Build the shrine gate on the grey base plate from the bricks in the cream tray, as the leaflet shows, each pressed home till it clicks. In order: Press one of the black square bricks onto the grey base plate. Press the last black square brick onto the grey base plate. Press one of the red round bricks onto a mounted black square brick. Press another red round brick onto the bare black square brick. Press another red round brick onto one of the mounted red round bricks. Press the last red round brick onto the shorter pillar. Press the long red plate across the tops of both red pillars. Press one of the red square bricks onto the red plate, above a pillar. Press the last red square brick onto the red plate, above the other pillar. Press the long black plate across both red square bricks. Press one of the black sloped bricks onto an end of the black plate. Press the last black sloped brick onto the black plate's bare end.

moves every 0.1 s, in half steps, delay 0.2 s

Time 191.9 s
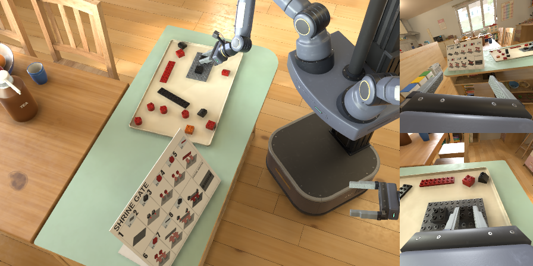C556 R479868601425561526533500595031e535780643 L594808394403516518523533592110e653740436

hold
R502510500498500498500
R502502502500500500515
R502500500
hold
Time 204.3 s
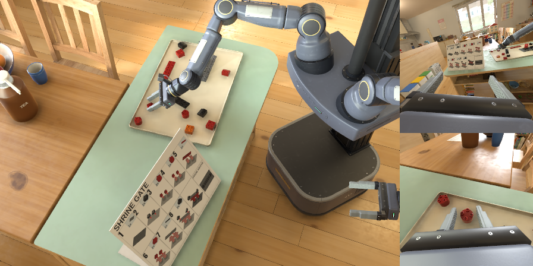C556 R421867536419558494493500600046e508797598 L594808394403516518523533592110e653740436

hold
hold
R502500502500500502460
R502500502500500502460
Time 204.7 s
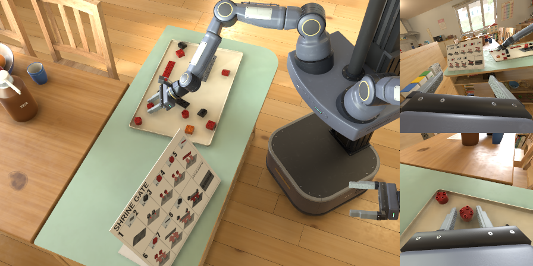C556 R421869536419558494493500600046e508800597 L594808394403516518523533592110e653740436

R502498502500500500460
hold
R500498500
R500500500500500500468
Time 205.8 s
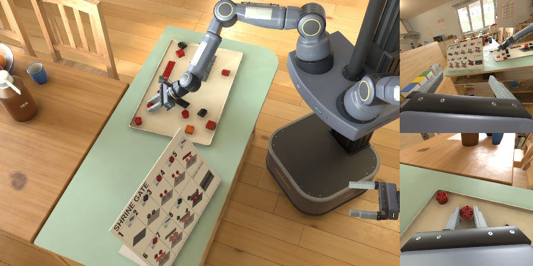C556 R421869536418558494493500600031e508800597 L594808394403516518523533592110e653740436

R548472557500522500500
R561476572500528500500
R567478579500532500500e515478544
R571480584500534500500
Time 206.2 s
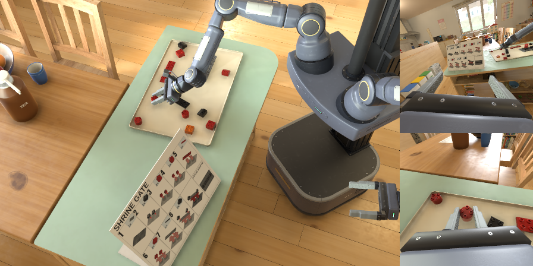C556 R427864543418558503503500600031e509794603 L594808394403516518523533592110e653740436

R571480584500534500500
R571478584500534500500
R571480584500534500500
R571480582500534498500
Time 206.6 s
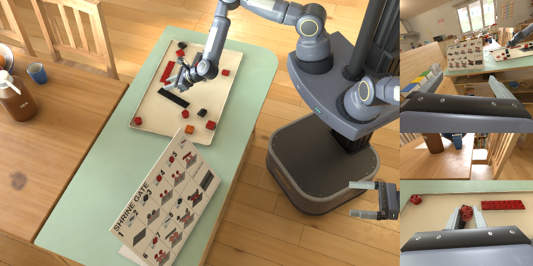C556 R440860558420557519523500597031e513789612 L594808394403516518523533592110e653741436

R572480584502534498500
R573480582502534500500e523480537
R573480582500534500500e525484538
R575484583500536500500
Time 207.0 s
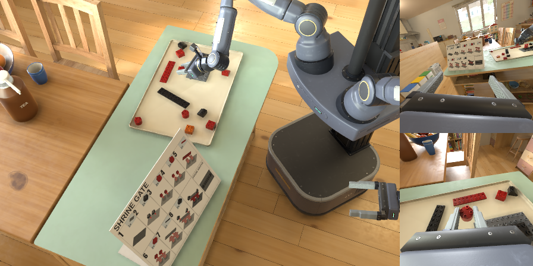C556 R457856578429558540548500587031e517783620 L594808394403516518523533592110e653741436

R573492580500534500500
R562512568500528500500
R548530555500522500500
R528540530500514498500
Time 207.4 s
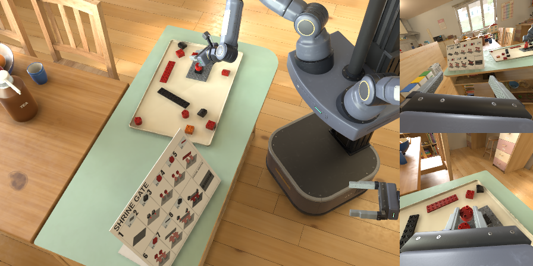C556 R472853594440558555568500573031e523779627 L594808394403516518523533592110e653740436

R512538513
R504524503
hold
hold
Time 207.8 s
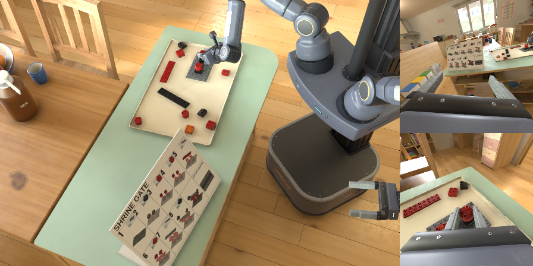C556 R479860602447558562576499565031e523784630 L594808394403516518523533592110e653740436

hold
R500504500
R500508500
R500506502
R502504502
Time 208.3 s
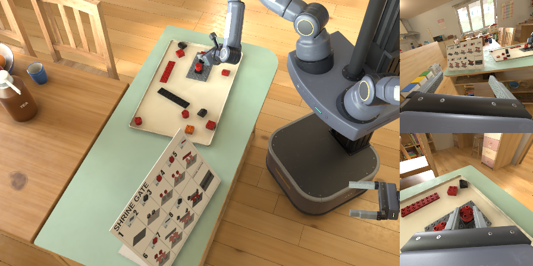C556 R479861602447558562576500565031e523785630 L594808394403516518523533592110e653740436

R502508500
R502516500498500500500
R502522500496500497500
R502522500495500495500
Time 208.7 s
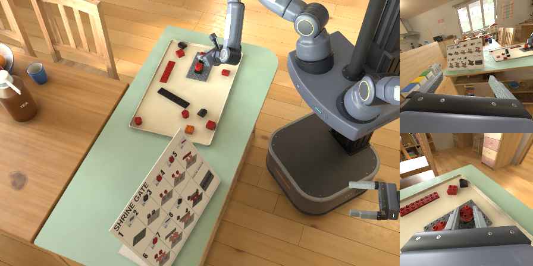C556 R479862602447558562575500566031e522786629 L594808394403516518523533592110e653740436

R502524500
hold
hold
hold
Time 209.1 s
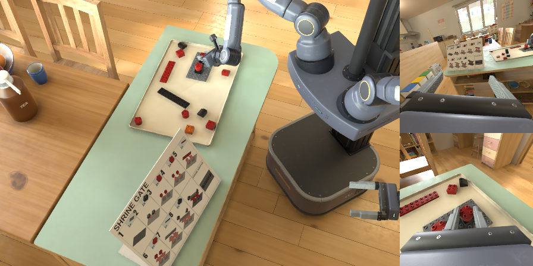C556 R479863602447558562576500565031e522787629 L594808394403516518523533592110e652740436

R502510502498500498500e501510504
R502504502500500500515
R502502502
hold
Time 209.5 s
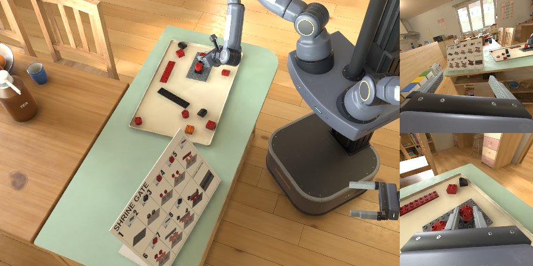C556 R479864601447558562576500565031e522787630 L594808394403516518523533592110e653740436

hold
hold
hold
R502498500
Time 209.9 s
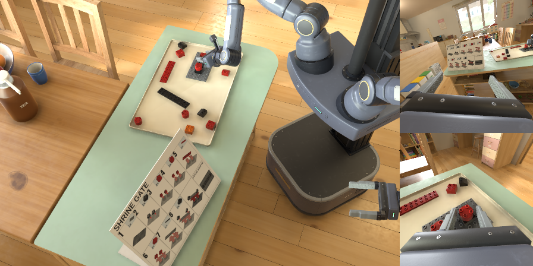C556 R479864602447558562576500565046e522787630 L594808394403516518523533592110e653740436

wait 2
R500478500
R499458496500498500500
R494444478500494500500
R489446455500488500500
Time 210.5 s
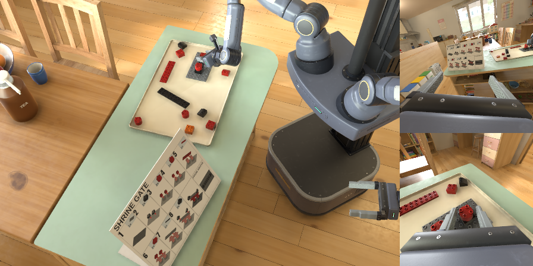C556 R479863601447558562576500565046e523786630 L594808394403516518523533592110e653740436

R480462427500480500500
R475484405500474500500
R471504394500472500500
R471514392500470500500e463532443
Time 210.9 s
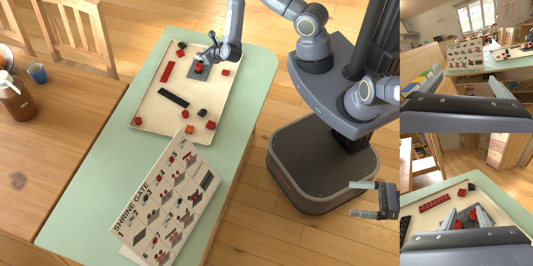C556 R477852592442558557570500572046e522779626 L594808394403516518523533592110e653740436

R473518394498470500500
R473516394498472500500
R473516394500472500500
R473518392500470500500
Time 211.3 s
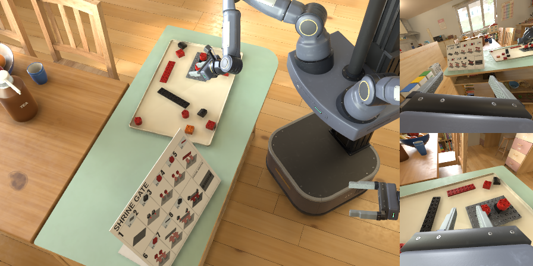C556 R470854569431558543553500585046e514785614 L594808394403516518523533592110e653740436

R473518392498470500500
R475516395498472500500
R477514403498474500500
R480512418498478500500
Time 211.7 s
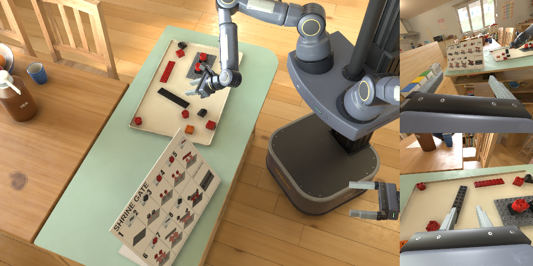C556 R464858546424559528534499594046e509789600 L594808394403516518523533592110e653740436

R485510436500482500500
R489506453500486500500
R495502474
R499500494
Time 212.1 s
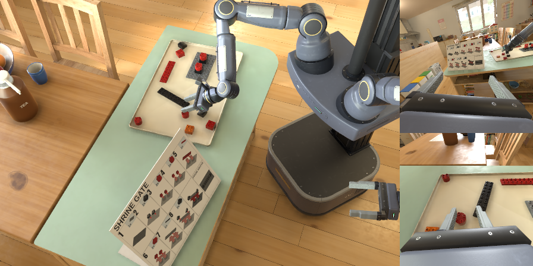C556 R460861528421559515519499598046e507793590 L594808394403516518523533592110e653740436

hold
hold
hold
R502520502
R502538502e498532502
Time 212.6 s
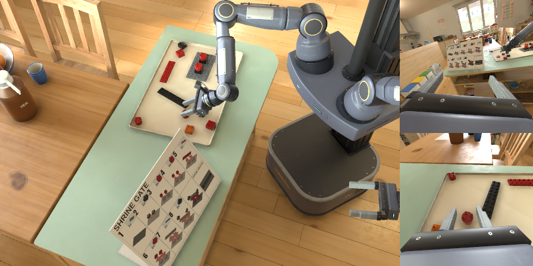C556 R459862525420559513515500599046e507793588 L594808394403516518523533592110e653740436

R500538502
R500526502
R502510500
hold
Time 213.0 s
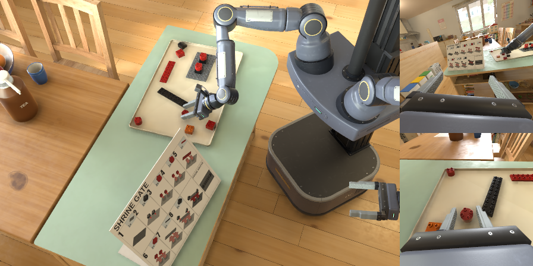C556 R459868525420559513515500599046e507798587 L594808394403516518523533592110e653740436

hold
R500500502500498500460
R500500502500498500460
R502498502498500500460
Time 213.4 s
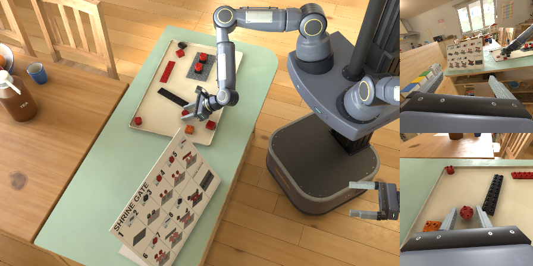C556 R459869525420559513515500599046e506799587 L594808394403516518523533592110e653740436

R502498502
R502498502500500500464
hold
hold
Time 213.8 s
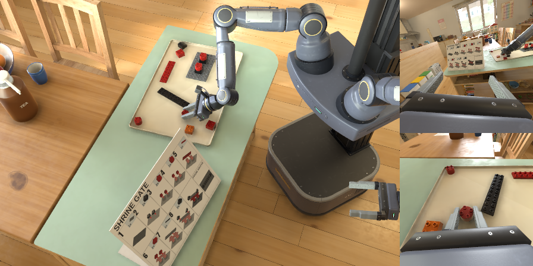C556 R459869525420559512515500599031e507799588 L594808394403516518523533592110e653740436

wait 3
R501480504
R501464513
R509458537500494500500
R514464560500490500500
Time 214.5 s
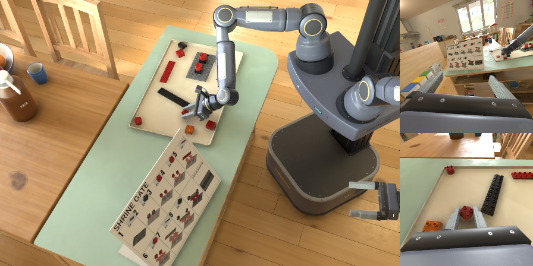C556 R459868525420559512515500599031e507798588 L594808394403516518523533592110e653740436

R518472581500488500500
R522478592500486500500
R523482597500484500500
R523482599500484500500
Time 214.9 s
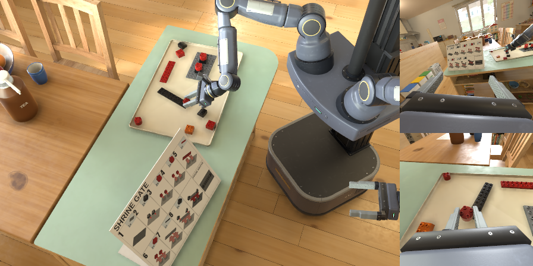C556 R462860536420559507509500600031e509789601 L594808394403516518523533592110e653740436

R523484599500484500500
R525486597500484500500
R525486597500484500500
R523484597500484500500
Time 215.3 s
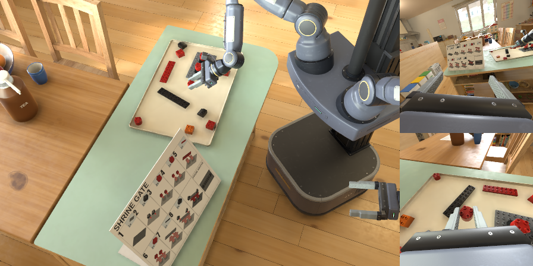C556 R466857557419559497497500600031e520778623 L594808394403516518523533592110e653740436

R521488586500486500500
R519494575500488500500
R513506554500492500500
R509516535500494500500
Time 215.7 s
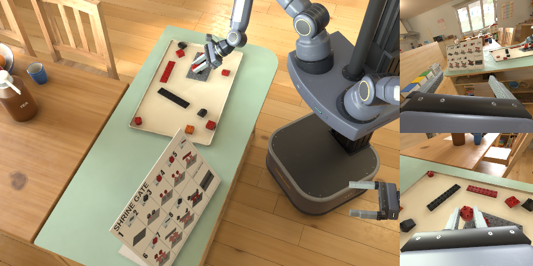C556 R471854575420559489486500599031e538768639 L594808394403516518523533592110e653741436

R503514515
hold
hold
hold
